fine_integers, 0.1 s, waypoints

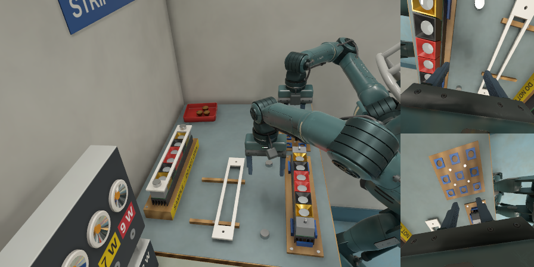R 316 -290 132, 0 -1 -100, -100 8 0, 40. L 421 -29 112, -1 -1 -100, 100 -7 -1, 80. Base. Camera 440 645 715, 19 -81 -56, -98 -15 -12
31618,-28955,13187,21282,-23003,108,4040,42061,-2906,11189,22972,21381,-209,7970,0,0,0

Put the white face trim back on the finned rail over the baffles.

31617,-28985,13184,21278,-22999,105,4040,50348,2416,10189,22990,21349,-5,7970,23,57,2
